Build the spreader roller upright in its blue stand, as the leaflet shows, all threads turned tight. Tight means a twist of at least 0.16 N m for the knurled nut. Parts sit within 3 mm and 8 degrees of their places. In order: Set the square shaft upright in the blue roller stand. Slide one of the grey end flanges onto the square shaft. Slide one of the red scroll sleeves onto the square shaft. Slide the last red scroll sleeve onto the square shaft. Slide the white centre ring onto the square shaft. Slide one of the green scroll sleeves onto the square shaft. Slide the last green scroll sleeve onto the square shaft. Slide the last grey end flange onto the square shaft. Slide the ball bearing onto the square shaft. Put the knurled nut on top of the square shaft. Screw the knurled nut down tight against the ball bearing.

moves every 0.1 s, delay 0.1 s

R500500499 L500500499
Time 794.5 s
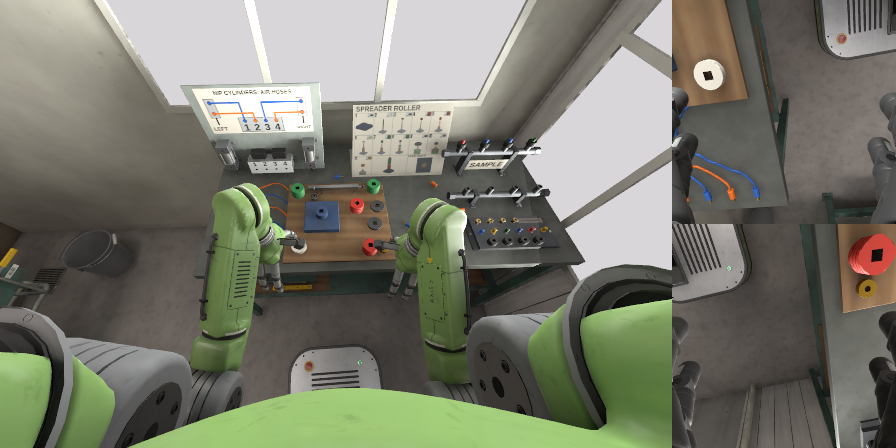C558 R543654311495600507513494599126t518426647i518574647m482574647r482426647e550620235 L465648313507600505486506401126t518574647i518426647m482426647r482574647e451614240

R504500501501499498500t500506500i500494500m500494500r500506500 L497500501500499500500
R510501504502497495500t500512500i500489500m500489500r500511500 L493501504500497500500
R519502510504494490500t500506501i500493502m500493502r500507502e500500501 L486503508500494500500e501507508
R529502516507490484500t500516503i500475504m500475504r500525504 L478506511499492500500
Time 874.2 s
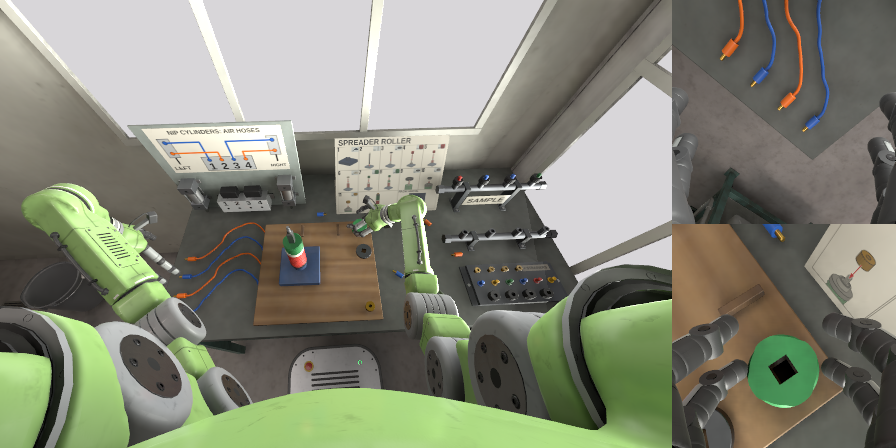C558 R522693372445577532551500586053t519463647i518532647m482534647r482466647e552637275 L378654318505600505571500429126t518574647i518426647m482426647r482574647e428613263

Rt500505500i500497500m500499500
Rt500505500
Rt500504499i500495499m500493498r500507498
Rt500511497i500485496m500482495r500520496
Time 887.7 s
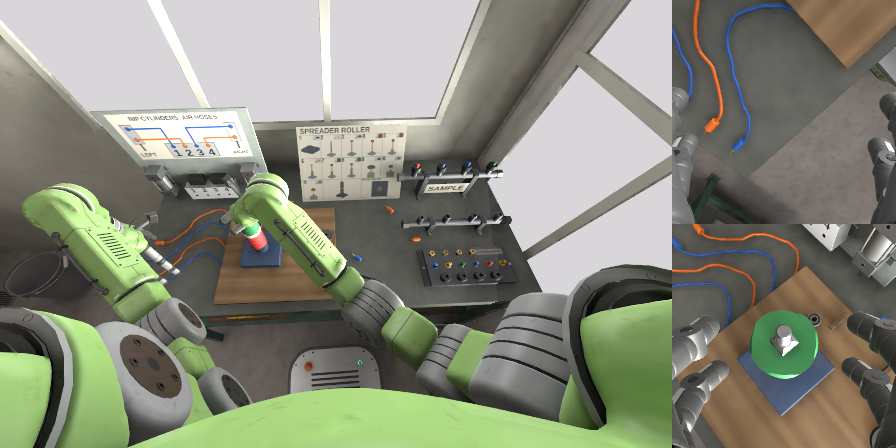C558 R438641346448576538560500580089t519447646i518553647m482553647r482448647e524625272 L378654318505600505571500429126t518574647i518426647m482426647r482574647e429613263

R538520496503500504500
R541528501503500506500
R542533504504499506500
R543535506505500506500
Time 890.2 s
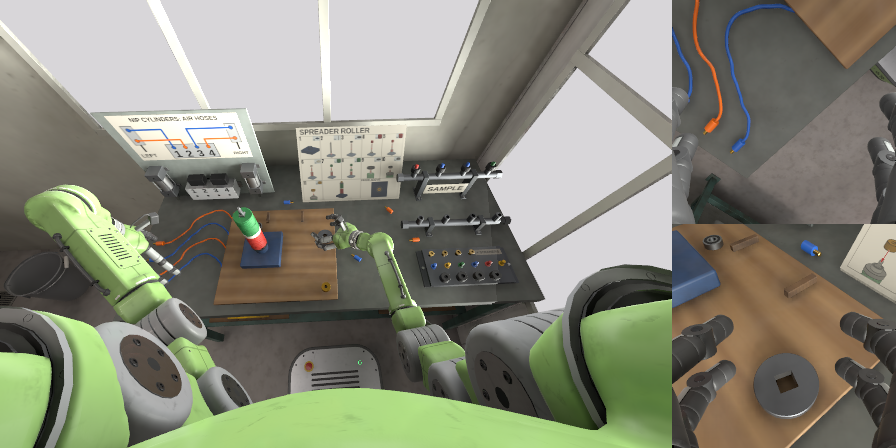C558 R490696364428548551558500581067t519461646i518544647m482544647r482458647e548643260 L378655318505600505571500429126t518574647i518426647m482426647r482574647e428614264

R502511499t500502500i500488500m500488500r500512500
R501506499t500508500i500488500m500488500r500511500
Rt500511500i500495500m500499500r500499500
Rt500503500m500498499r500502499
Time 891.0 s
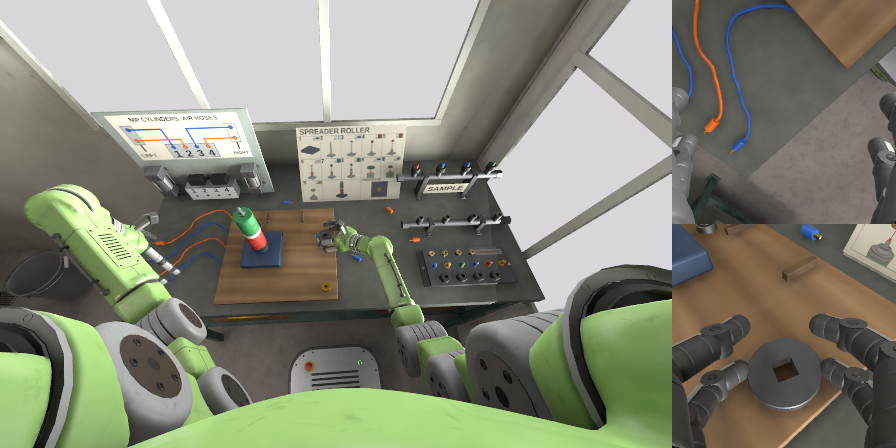C558 R490700364429548551558500581025t519475645i518517643m482534646r482466646e548643261 L378655318505600505571500429126t518574647i518426647m482426647r482574647e428614263

Rt500509496i500487494m500464487r500536487
Rt500487506i500525510m500492500r500507500
R501497499m500491501r500509501
R500493499i500524509m500489500r500510500
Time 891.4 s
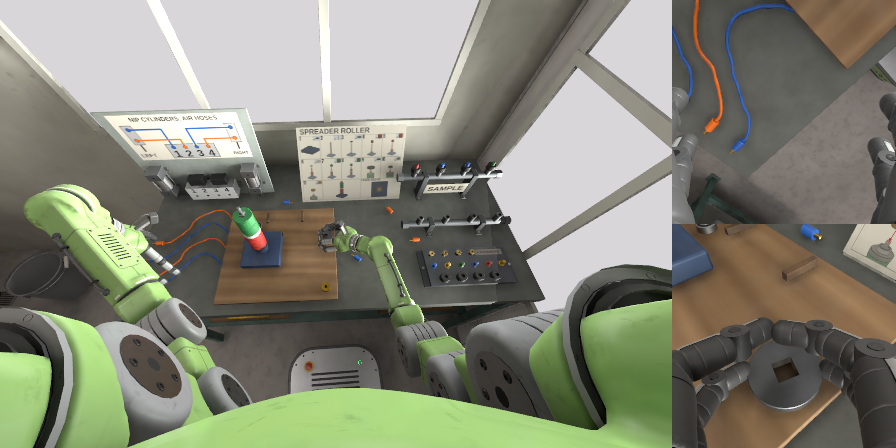C558 R490700364429548551558500581002t519485642i518503638m482534646r482466646e548643261 L378654318505600505571500429126t518574647i518426647m482426647r482574647e428614263

R497484499m500487499r500512499
R492473497500499501500m500485498r500514498
R485464495500497501500m500484497r500515498
R478458493501496500500m500483497r500517497
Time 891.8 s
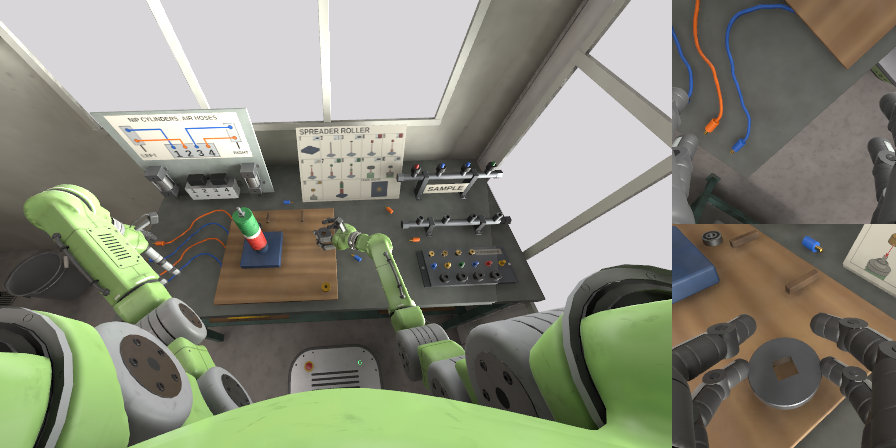C558 R488692363428547550557500582037t519474647i518527647m482534648r482466648e548642258 L378654318505600505571500429126t518574647i518426647m482426647r482574647e428614263

R474454493501496500500m500482496r500518497
R472453492500495500500m500480496r500519496
R471453492500495501500m500479495r500520495
R471453492500495501500m500478494r500522495
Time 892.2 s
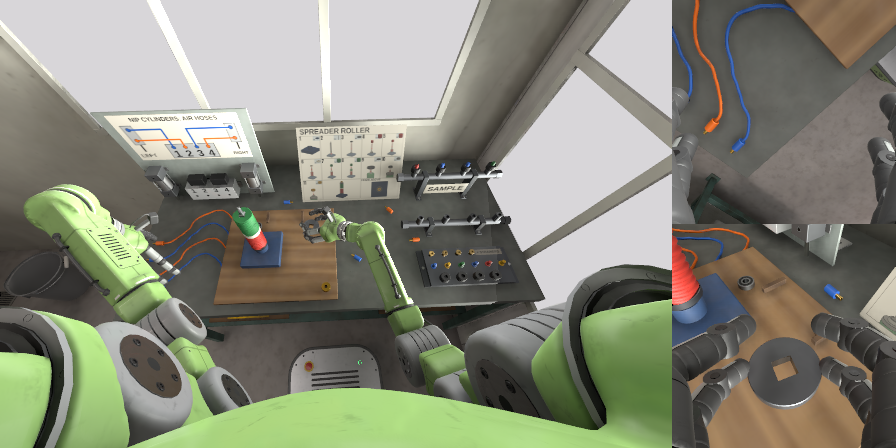C558 R476672360425547546552500585037t519474647i518527647m482534648r482466648e546640258 L378654318505600505571500429126t518574647i518426647m482426647r482574647e428614263

R472453491500495500500m500477494r500523494
R472452491500495500500m500476493r500524494
R471452492500495501500m500475493r500525493
R471453492500495501500m500474492r500527492
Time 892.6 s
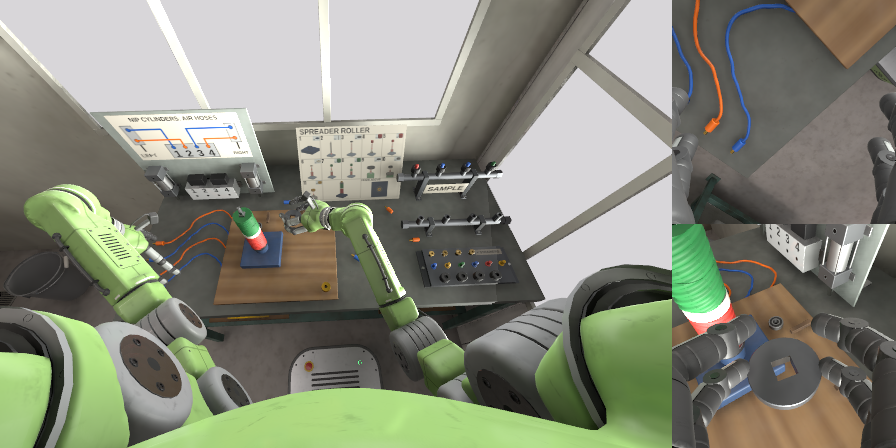C558 R463652357422547541546500589037t519474647i518527647m482534648r482466648e543636263 L378655318505600505571500429126t518574647i518426647m482426647r482574647e428614263

R471454491500495500500m500473492r500528492
R471455491500495500500m500472491r500529491
R471461492500495501500m500470490r500530490e482489518
R470472491500495500500m500469490r500531490e482491516
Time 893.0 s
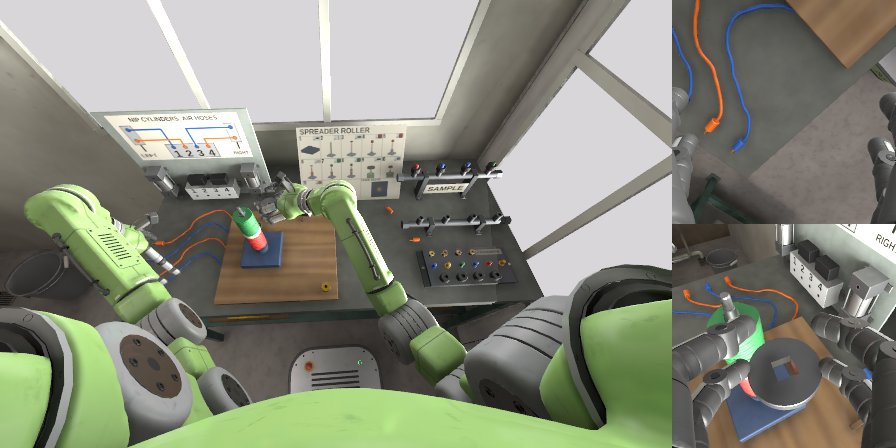C558 R451635354420547536541500591037t519474647i518527647m482534648r482466648e538632269 L378655318505600505571500429126t518574647i518426647m482426647r482574647e428614263

R469484490500496500500m500468489r500532489e483493512
R470495490500496501500m500467489r500533489e485495507
R476502492m500466488r500534488e489497504
R484502494500498500500m500465487r500535487e492499503 Le499499501
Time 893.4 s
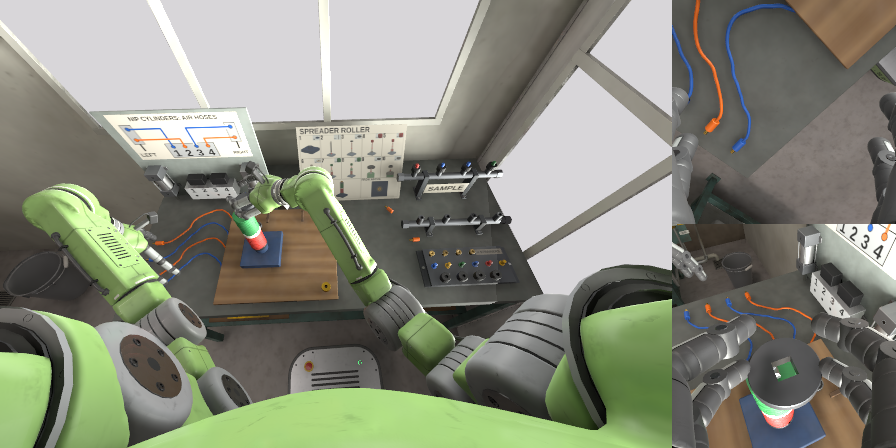C558 R436627350417547530534500594037t519474647i518527647m482534647r482466648e530628274 L378654318505600505571500429126t518574647i518426647m482426647r482574647e428614263

R492501496m500464487r500536487
R498500498m500463486r500537486
Rm500462485
Rm500461485r500538485
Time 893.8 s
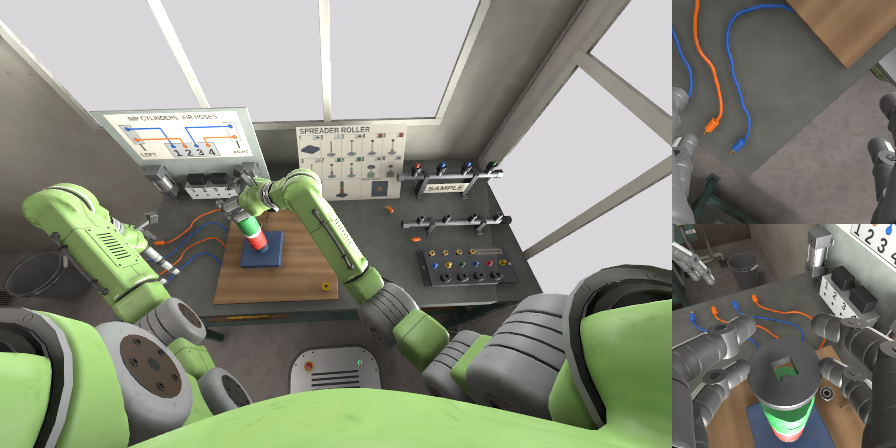C558 R432628349417547529533500594037t519474647i518527647m482533647r482467647e528628275 L378654318505600505571500429126t518574647i518426647m482426647r482574647e428613263

Rr500539485
R502501499m500460484r500540484
R502506499m500459484
R503514499500499500500r500541484
R503523498m500458483r500542483
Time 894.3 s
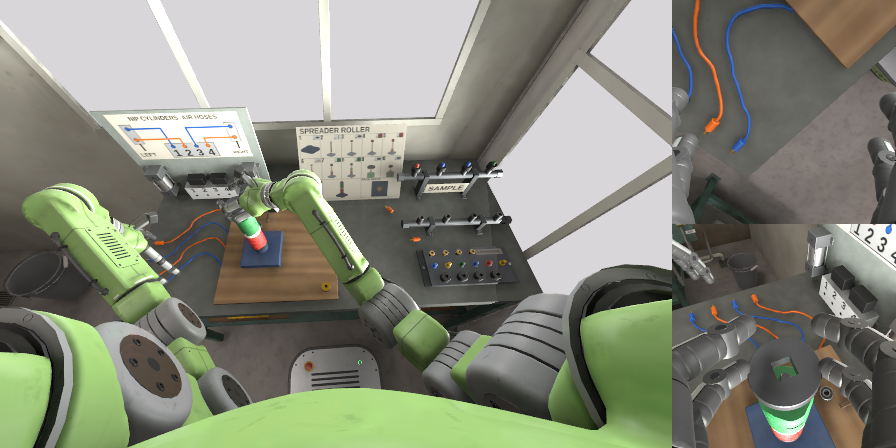C558 R432630349417547529533500594037t519474647i518527647m482533647r482467647e529629274 L378654318505600505571500429126t518574647i518426647m482426647r482574647e428613263

R502523498
R501515499
R501506499
hold
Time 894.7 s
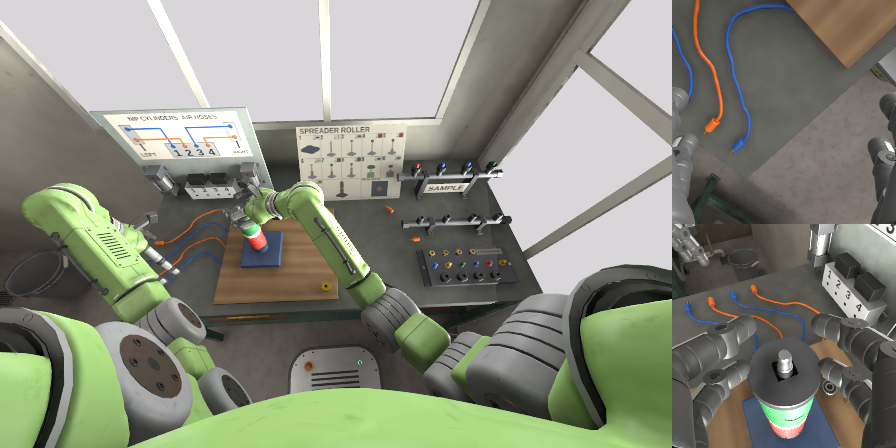C558 R432638349417547528532500595037t519474647i518527647m482533647r482467647e530630273 L378654318505600505571500429126t518574647i518426647m482426647r482574647e428613263

hold
Rt500489500i500510500m500481496r500519496
Rt500482500i500512500m500514500r500486500
Ri500512500
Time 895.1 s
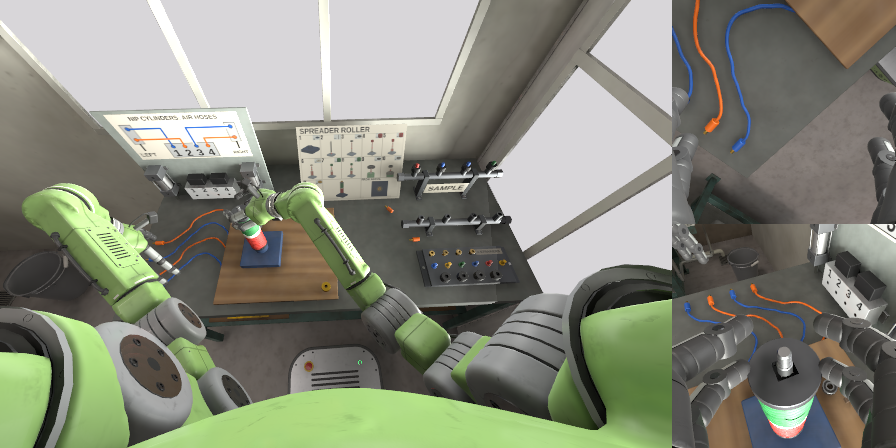C558 R432638349417547528532500595053t519464647i518533647m482535648r482465648e530630273 L378654318505600505571500429126t518574647i518426647m482426647r482574647e428613263

Ri500511500m500514500r500486500
Rm500509499r500491499
Rm500501499r500499499
Rm500497499r500503499
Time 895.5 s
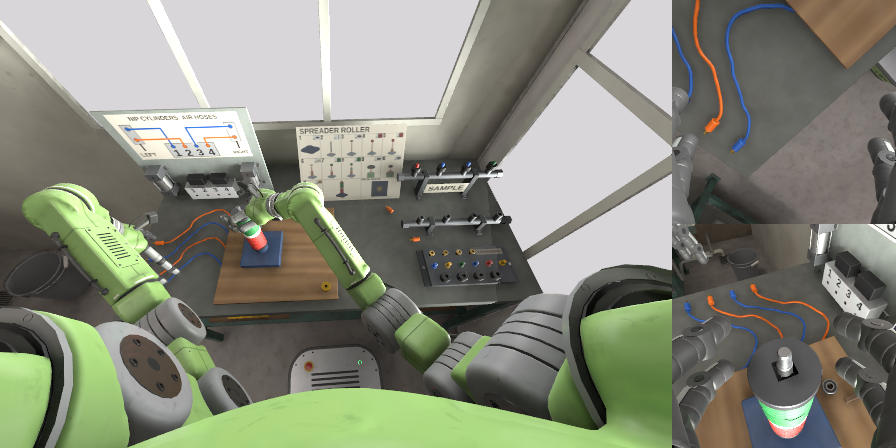C558 R432638349417548528532500595072t519456647i518544647m482547647r482453647e530630273 L378654318505600505571500429126t518574647i518426647m482426647r482574647e428613263

hold
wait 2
R505499498t500503500i500498500m500497500r500503500
R509497496t500505500i500495500m500495500r500505500
R516496494m500495500r500505500
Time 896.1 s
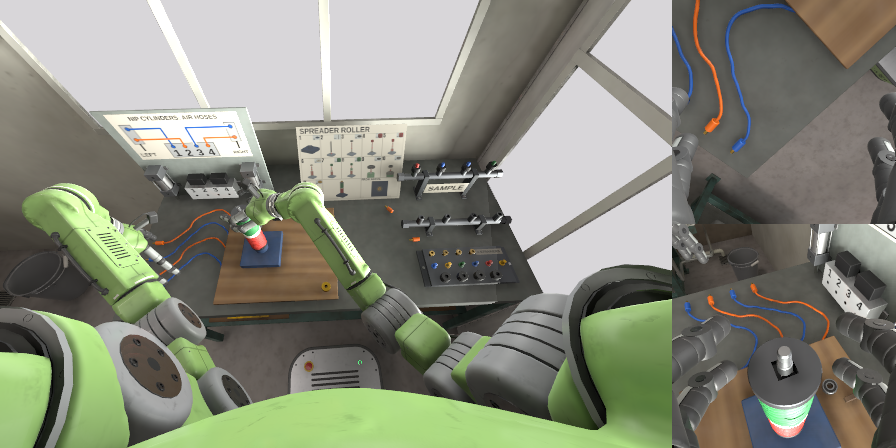C558 R433638348417548528532500595070t519457647i518543647m482544646r482456647e531631272 L378654318505600505571500429126t518574647i518426647m482426647r482574647e428613263

R523495493t500505500i500495500m500495500r500505500
R530494496t500504500i500495500m500495500r500505500
R535494501t500506499i500491499m500491499r500509499
R541495508t500502500i500498500m500498500r500502500
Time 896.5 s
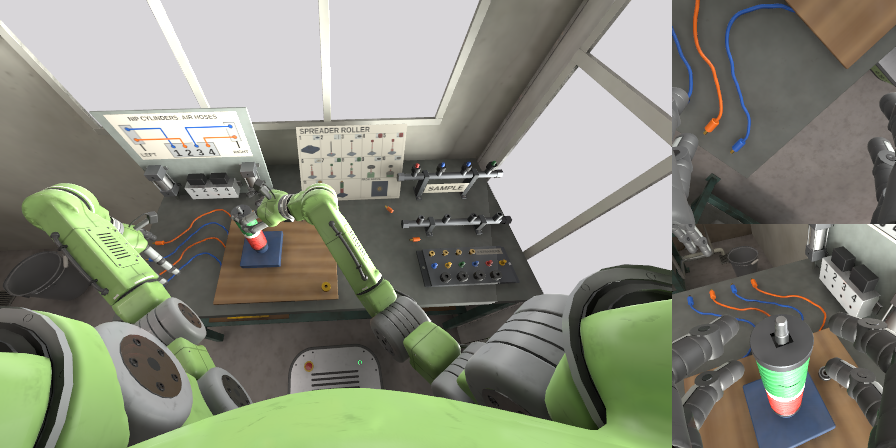C558 R444636347417547528532500595058t519463647i518537647m482538646r482462647e537632268 L378654318505600505571500429126t518574647i518426647m482426647r482574647e428613263

R545496514500499499500
R547497518
R549497520500500498500m500501500r500499500
R550497521499500498500
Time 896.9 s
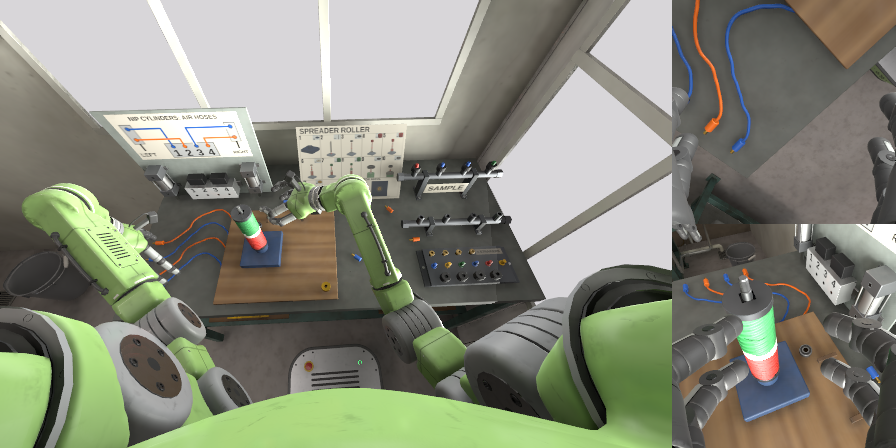C558 R463635353417548528532500595055t519464647i518536647m482536646r482464647e542632269 L378654318505600505571500429126t518574647i518426647m482426647r482574647e428613263

R549496521
R549496521500500499500
R549497520500500498500
R549496520
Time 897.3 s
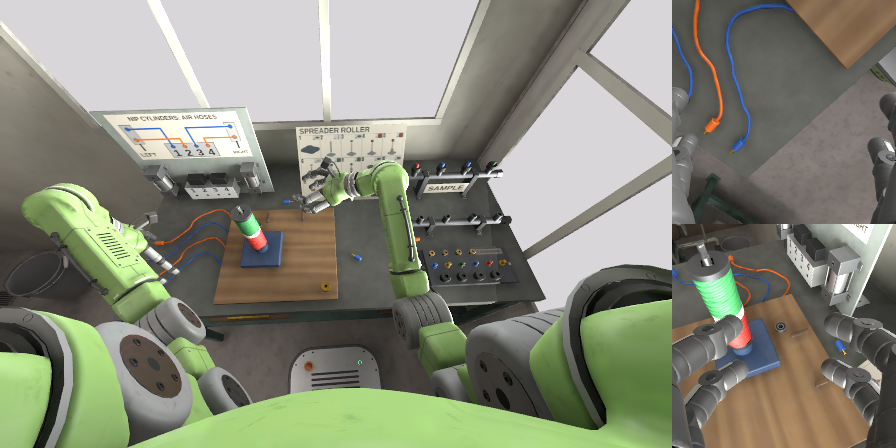C558 R485634363418550527531500595055t519464647i518536647m482536646r482464646e547629275 L378654318505600505571500429126t518574647i518426647m482426647r482574647e428613263

R549496520499500498500
R549496520
R549497521500499498500
R549497520
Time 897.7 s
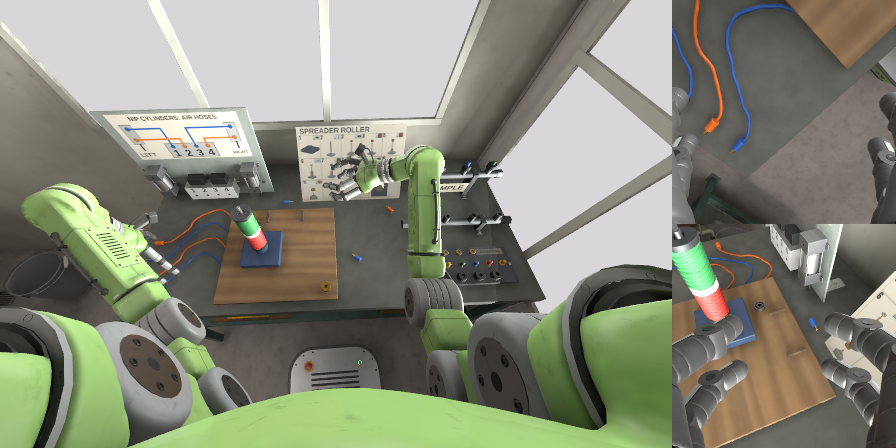C558 R506632372419552526531500595055t519464647i518536647m482536646r482464646e553624284 L378654318505600505571500429126t518574647i518426647m482426647r482574647e428613263

R549496520499500499500
R549497520499500498500
R548497520
R549496520500500498500
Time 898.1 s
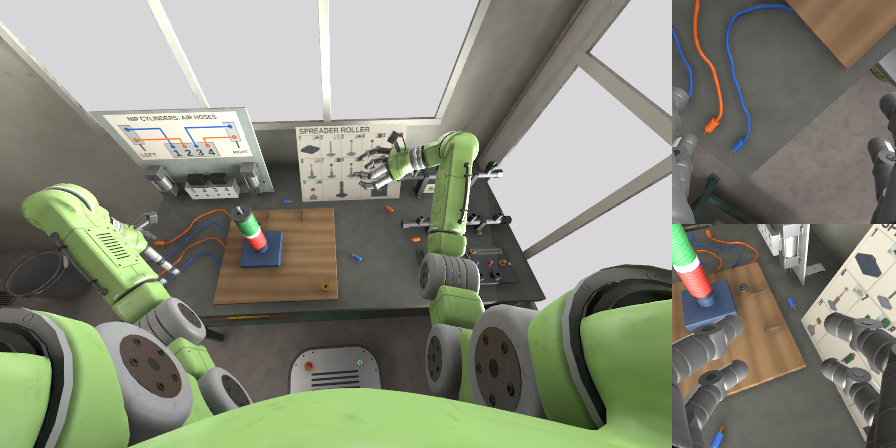C558 R527631381419554525530500596055t519464647i518536647m482536646r482464646e562617294 L378654318505600505571500429126t518574647i518426647m482426647r482574647e428613263

R548496519
R544496517500501498500
R538497515
R528497511500500499500
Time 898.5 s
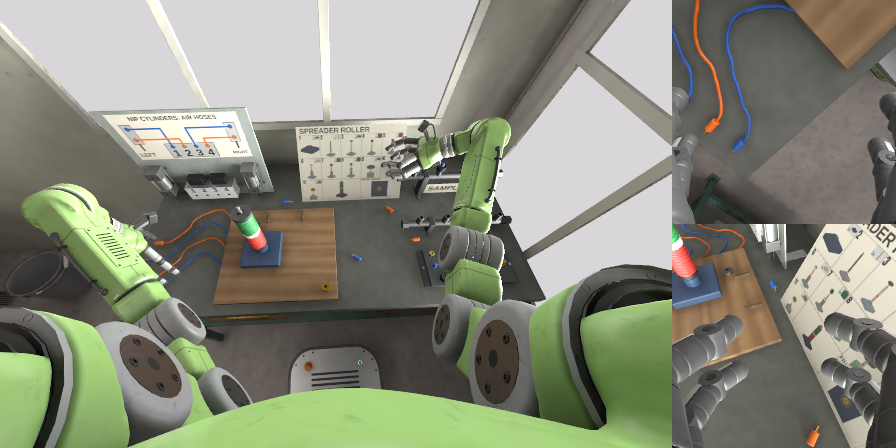C558 R547630389420555525530500596055t519464647i518536647m482536646r482464646e572608303 L378654318505600505571500429126t518574647i518426647m482426647r482574647e428613263

R518498507500500499500
R508499502
R502499499
hold
